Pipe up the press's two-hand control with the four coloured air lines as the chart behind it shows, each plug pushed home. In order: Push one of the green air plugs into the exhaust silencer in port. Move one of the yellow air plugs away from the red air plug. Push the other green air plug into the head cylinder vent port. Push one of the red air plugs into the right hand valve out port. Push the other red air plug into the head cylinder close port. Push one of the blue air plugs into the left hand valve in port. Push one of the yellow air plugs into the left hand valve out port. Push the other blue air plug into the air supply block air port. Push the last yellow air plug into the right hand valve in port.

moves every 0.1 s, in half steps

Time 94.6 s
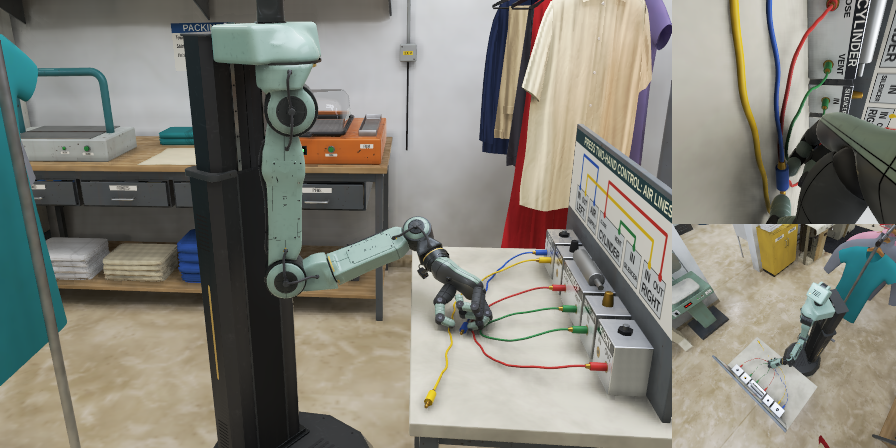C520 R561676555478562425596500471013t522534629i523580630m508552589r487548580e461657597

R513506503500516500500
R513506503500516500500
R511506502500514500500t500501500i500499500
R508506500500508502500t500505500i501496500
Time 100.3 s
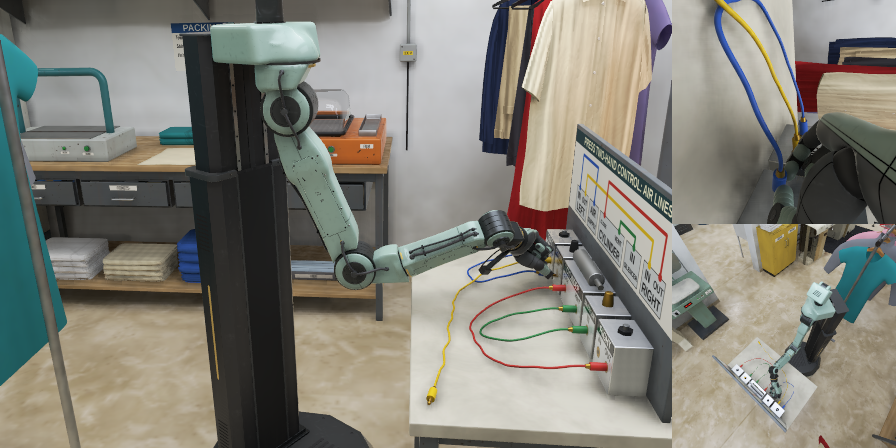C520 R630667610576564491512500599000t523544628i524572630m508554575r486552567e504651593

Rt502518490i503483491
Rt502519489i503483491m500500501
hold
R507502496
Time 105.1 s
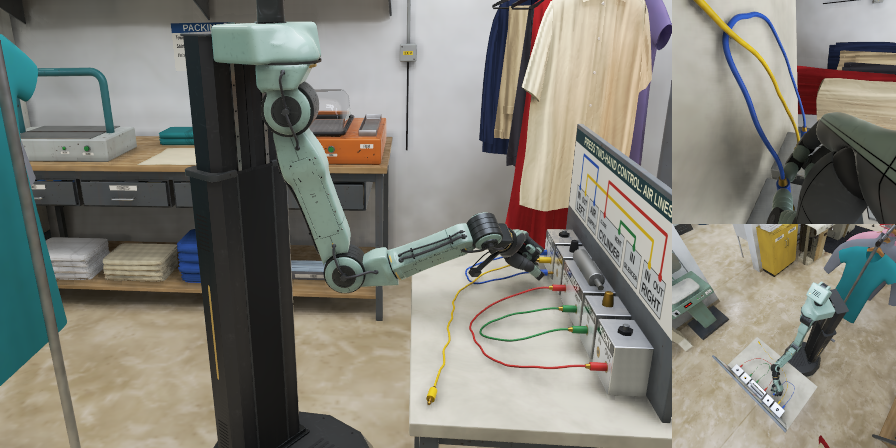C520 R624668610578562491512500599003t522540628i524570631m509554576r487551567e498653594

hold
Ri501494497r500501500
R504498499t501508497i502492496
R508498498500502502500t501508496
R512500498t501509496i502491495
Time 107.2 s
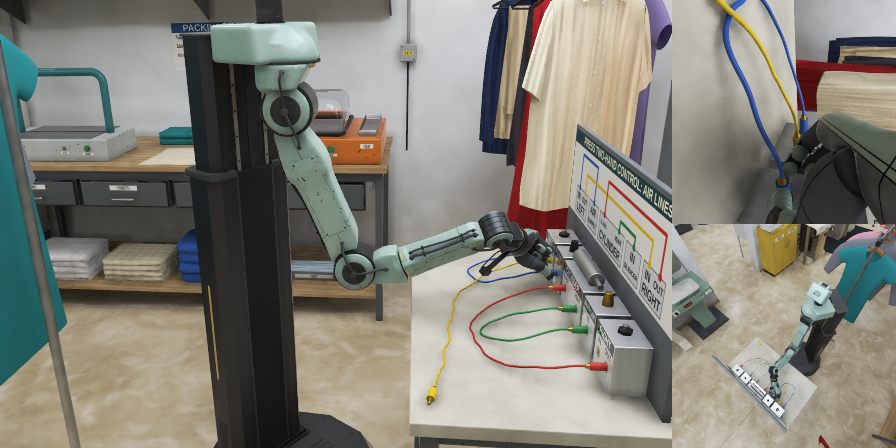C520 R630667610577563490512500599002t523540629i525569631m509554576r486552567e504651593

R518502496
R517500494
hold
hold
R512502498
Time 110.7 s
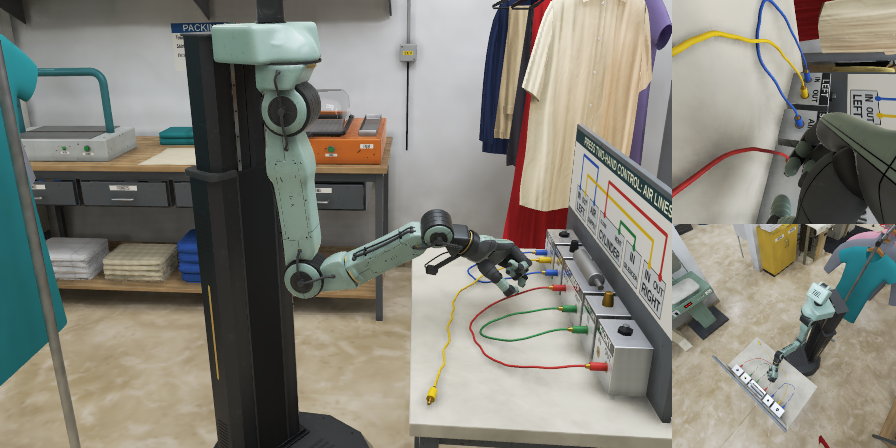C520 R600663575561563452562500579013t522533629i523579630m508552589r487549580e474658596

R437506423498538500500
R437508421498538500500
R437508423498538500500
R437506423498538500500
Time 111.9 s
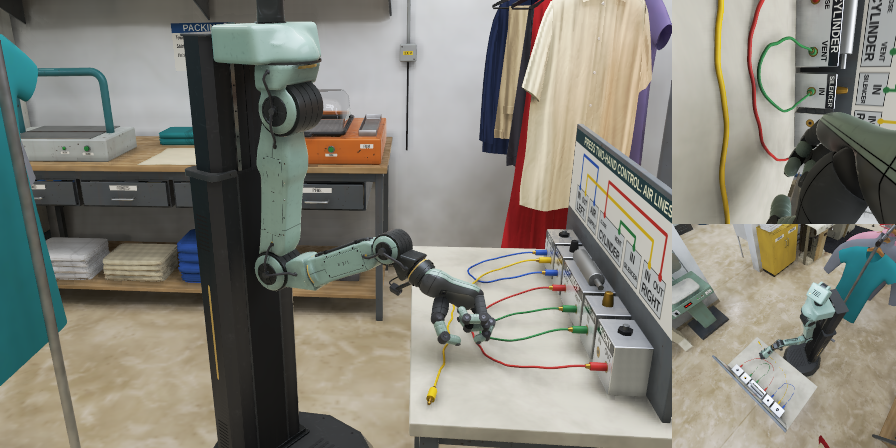C520 R557667521507563423600499508013t522533629i523579630m508552589r487549580e456657606

R438506419498538502500
R438506419498538500500
R439506421498538500500
R446506427498534502500
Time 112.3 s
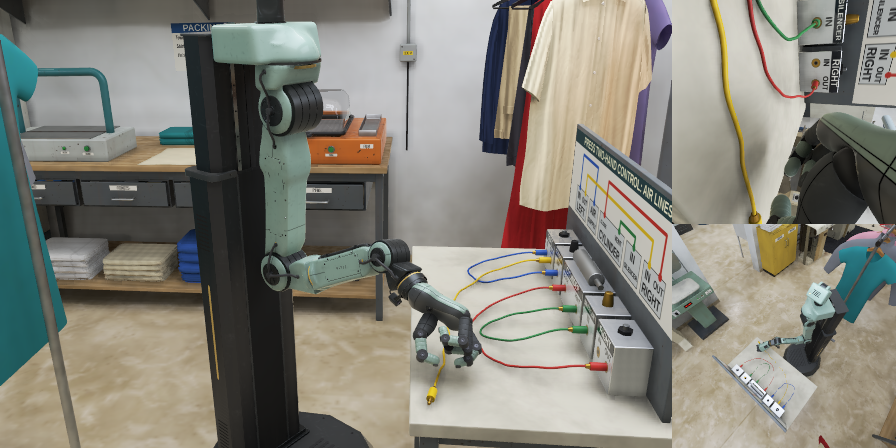C520 R542668504485563424598500480013t522533629i523579630m508552589r487549580e460657605

R454504438498528502500
R466504454498520502500
R475504466498516500500
R488502482
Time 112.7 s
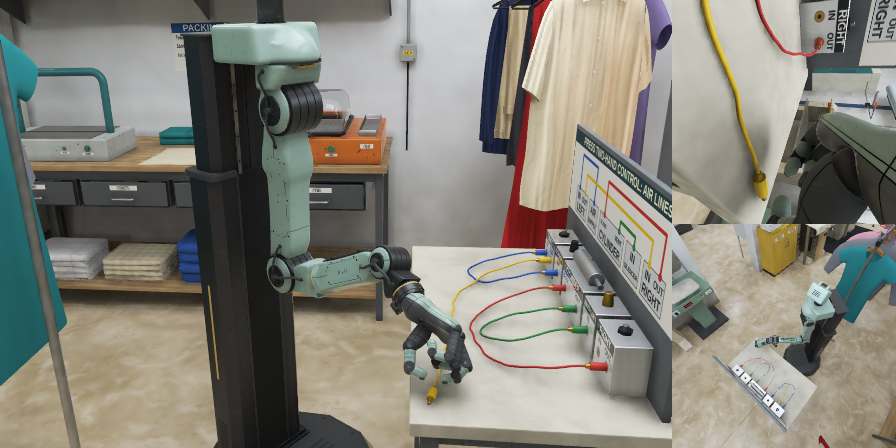C520 R535669494474563427594500467013t522533629i523579630m508552589r487549580e464658602

R497500495
hold
hold
R500512500
R500524498
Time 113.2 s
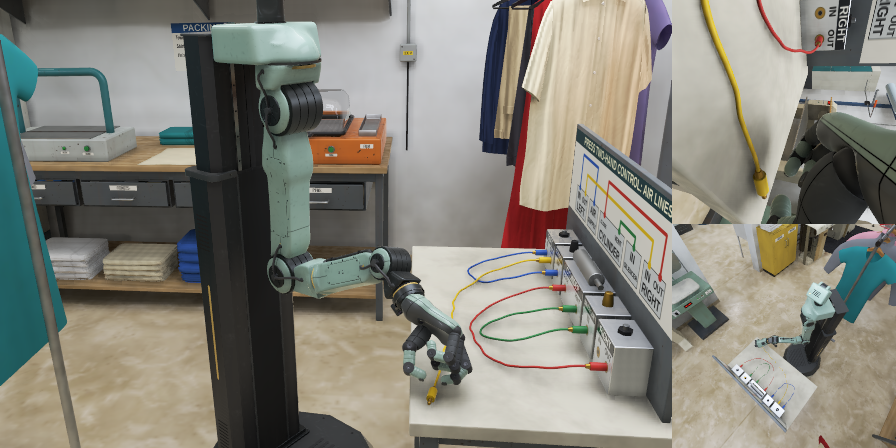C520 R535670494474563426594500466013t522533629i523579630m508552589r487549580e464658602

R500530498500502500500
R500534500t500502500i500498500
R500526500t500505500i500495500
R500516500
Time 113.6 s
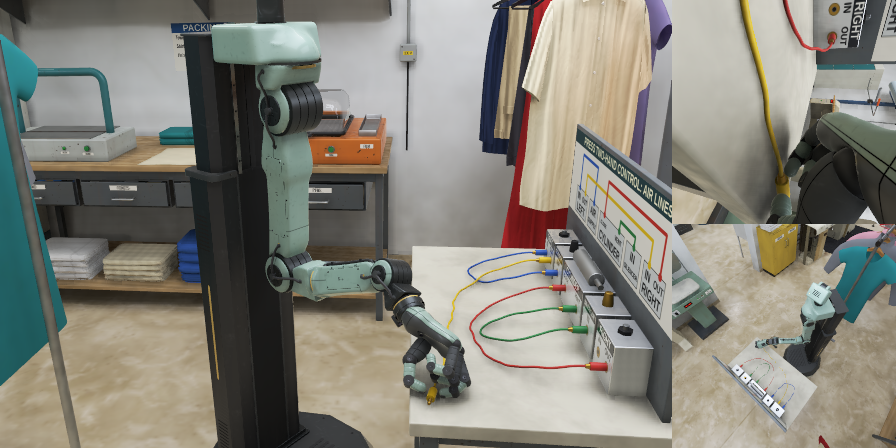C520 R535676494473563427594500465011t522535629i523578630m508552589r487549580e463657603

Ri501495500
Ri500495500
Rt500501500i501495500
R498504500500500502500t500502500i501495500
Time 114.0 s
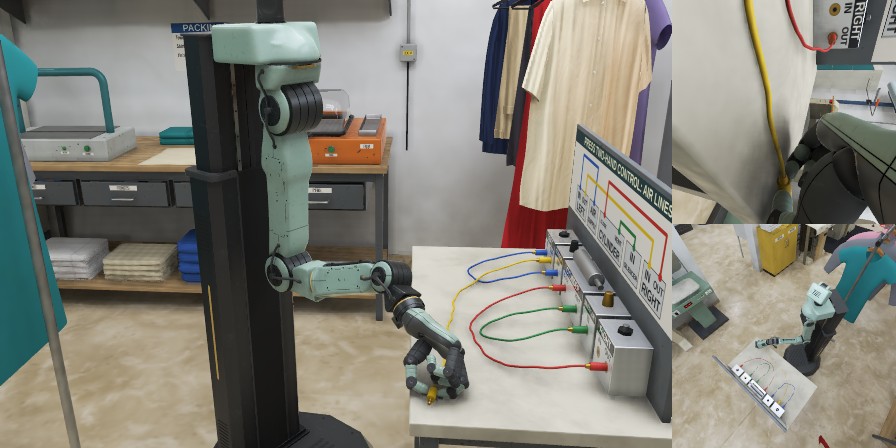C520 R535677494474562426594499466004t522539629i524572631m508552589r487549580e463657603

Rt500502500i501495500
Rt500499499i500499499
Rt501504497i501496497m500500498r500500499
Rt501508496i501492495m500500496r500500496
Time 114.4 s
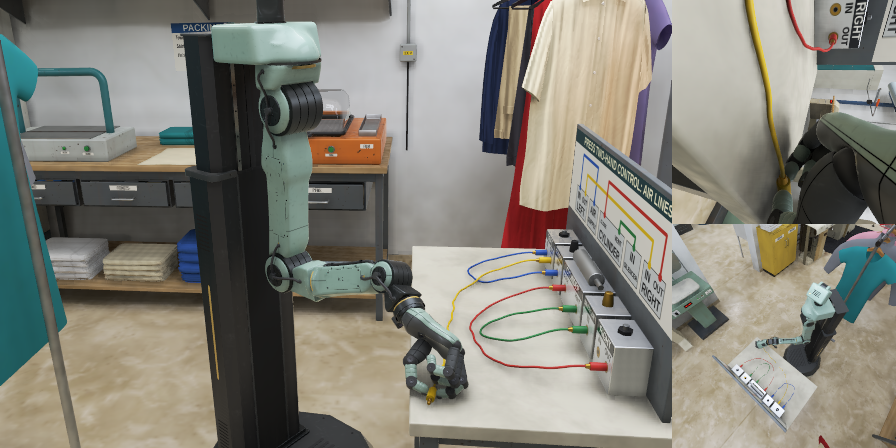C520 R535677494473562426594500466003t522539628i524571630m508552589r487549579e463657603

Rt501511495i502490495
Rt501510496m500500496r500500496
R500496500i502489495m500500496r500500497
R500484500t501510496m500500496r500500497
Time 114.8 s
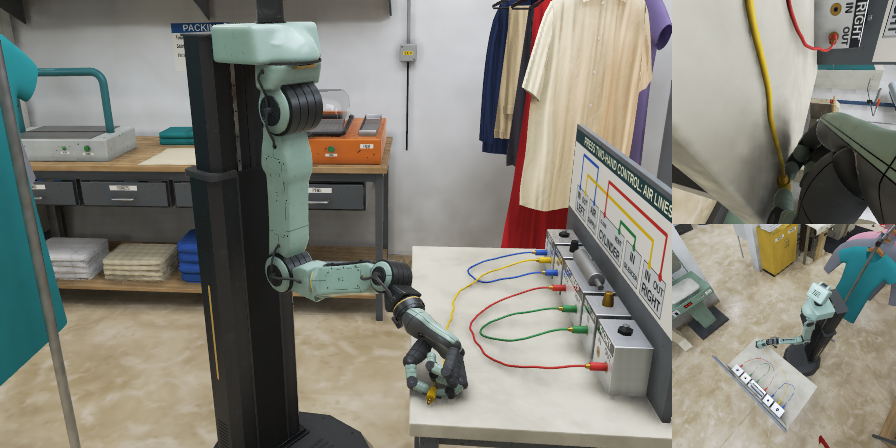C520 R535677494473562427594500466002t522540628i524570630m508552583r487549574e463657603

R511472504498492500500t501508497i502491496m500500496r500501497
R526466509498480502500t500505498i501494498m500500496r500501497
R546472517497464507500t500504498i500495498m500500496r500501497
R566482521495450507500t501506498i501494497m500501497r500501497
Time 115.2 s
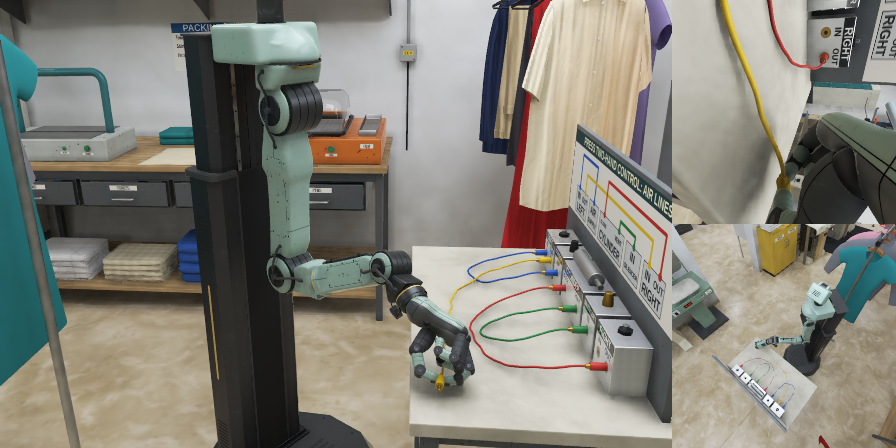C520 R541670496483561422598502480002t522540628i524570631m508552578r487550570e464658602

R574490523495444507500t501507497i501493496
R576494523496440509500t501508497i501492496m500501499r500501498
R576496523496440509500t501510496i502490495r500501499
R576496523497440507500t501511495i502489494
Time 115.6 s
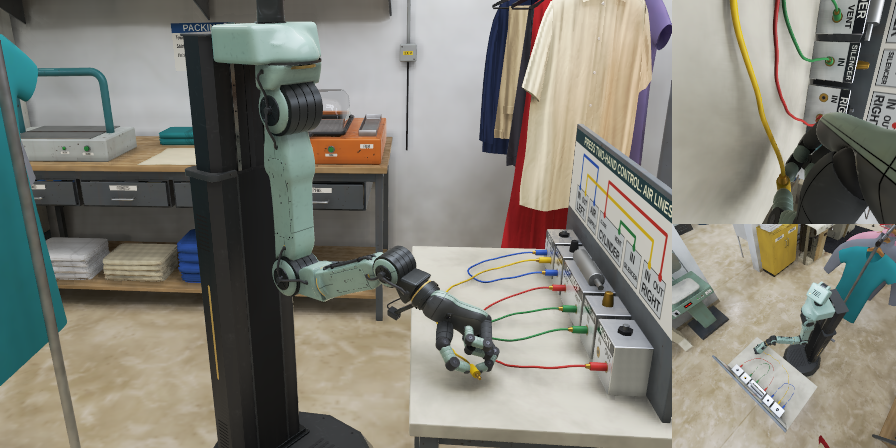C520 R557669501510557419598508518002t522540628i524570631m508554576r487551568e468658598

R578496523497438507500
R580496520496438509500
R580496520496440509500
R580496520498440509500
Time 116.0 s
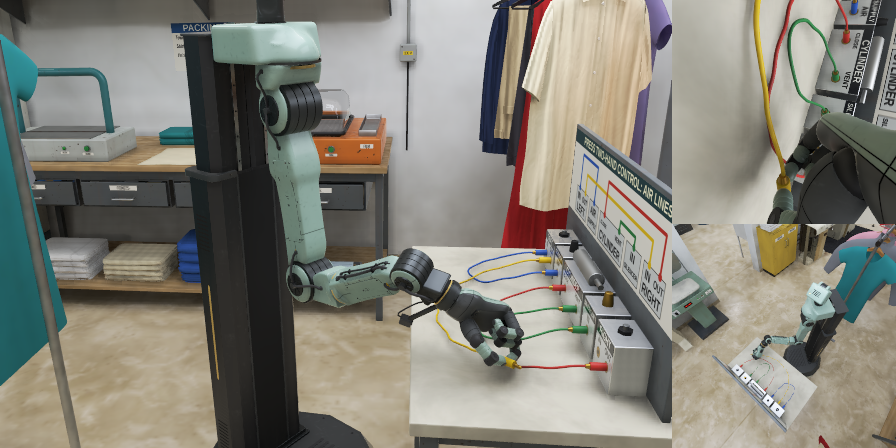C520 R577668507544556430576517562002t522540628i524570631m508554576r487551567e478657586

R579496518498438509500
R579494516498438509500
R579496516498440509500
R579496516498444509500
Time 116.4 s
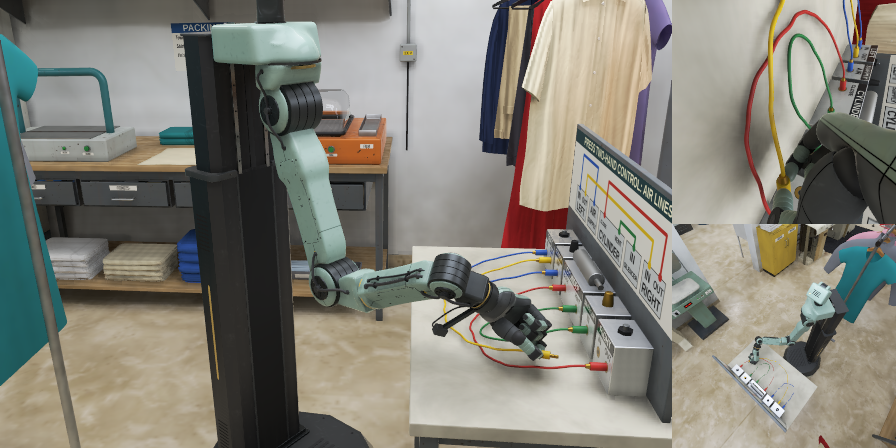C520 R593667511565557451545523586002t522540628i524570631m508554576r487551567e493651570

R572498514498452509500
R561500510497460507500
R544504505499476504500
R527504503500490502500
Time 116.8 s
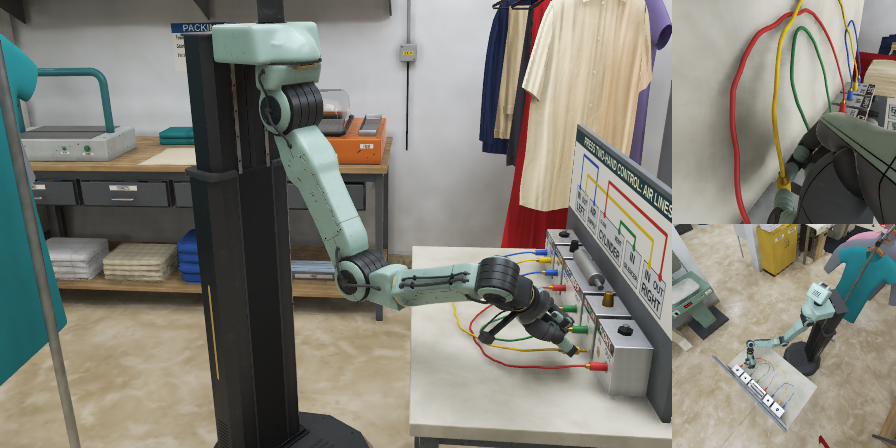C520 R609667515575560473513527595002t522540628i524570631m508554576r487551567e507643560

R512504500t501510495
R504502499t501507497i501493496m500500499
Rt501504498i501495497
hold
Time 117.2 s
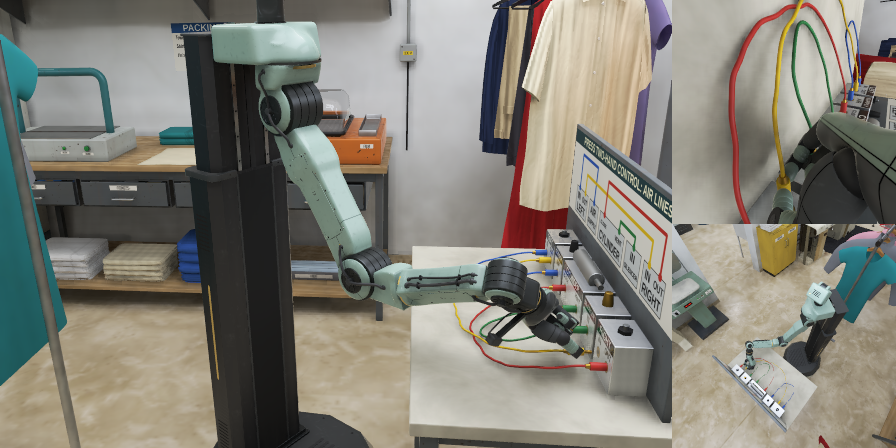C520 R611668515575561475511527596002t522540628i524570631m508554576r487551567e508642559

hold
R504500499500500502500t500508497i501492496m500500501
R512498498501498504500
R514498497501498504500t501509497i502491496
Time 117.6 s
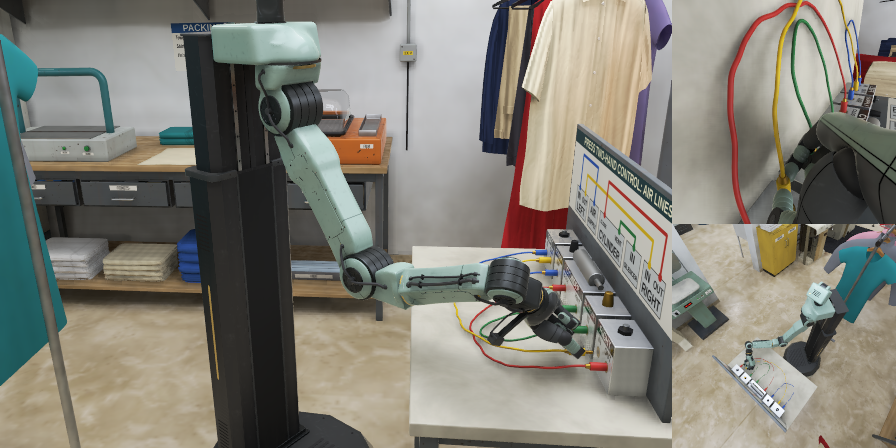C520 R612668515575562475510527596002t522540628i524570630m508554576r487551567e510641558

R510500498
R508500500
R508500500
R510500498
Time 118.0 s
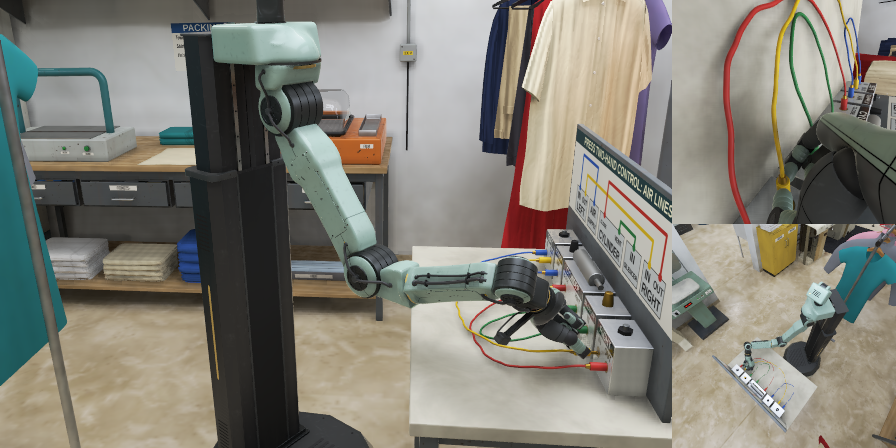C520 R615668515574562476509526596002t522540629i525570631m508554576r487551567e512639557

R512500498
R514498499t501510496i502490495
R514502499t501512494i502488493
Rt501514493i502486492
